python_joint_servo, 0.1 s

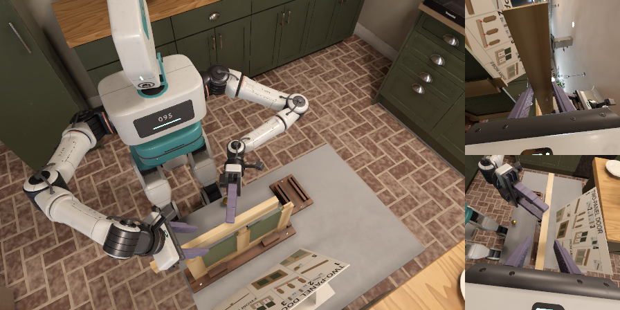R joints 111 26 -95 60 -48 85 -55, 564 -68 362, -2 54 -84, 100 4 0, 60. L joints 71 49 -84 130 -14 -49 -2, 550 40 332, 86 -51 0, -1 0 100, 50. Torso joints 336. Base. Camera 848 -90 1171, -50 24 -83, 46 89 -2
right.servo_j([1.942, 0.452, -1.650, 1.044, -0.846, 1.481, -0.962])
right.gripper.move(0.060)
left.servo_j([1.233, 0.863, -1.463, 2.267, -0.248, -0.849, -0.035])
left.gripper.move(0.050)
torso.move(0.336)
base.move(0.000, 0.000, 0.000)

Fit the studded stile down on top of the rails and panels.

right.servo_j([1.916, 0.471, -1.654, 1.083, -0.859, 1.446, -0.963])
left.servo_j([1.230, 0.863, -1.462, 2.267, -0.254, -0.850, -0.031])
left.gripper.move(0.040)
